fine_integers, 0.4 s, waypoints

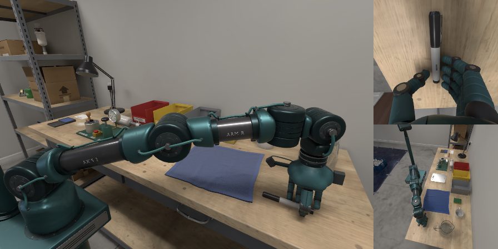R 378 -721 20, 3 -5 -100, 100 0 3, 25, tips 0 -23 144, 35 21 147, 12 21 146, -12 21 146, -35 21 146. Camera -130 -651 423, 79 50 -35, 53 -85 -2
37763,-72127,2005,21854,21799,-250,2520,0,-2273,14403,3455,2061,14669,1152,2067,14616,-1151,2066,14616,-3455,2067,14616

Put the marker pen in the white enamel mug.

37755,-72173,1945,21842,21805,-267,1412,0,-1686,14400,3455,1345,14670,1151,1471,14616,-1152,1471,14616,-3454,1471,14616
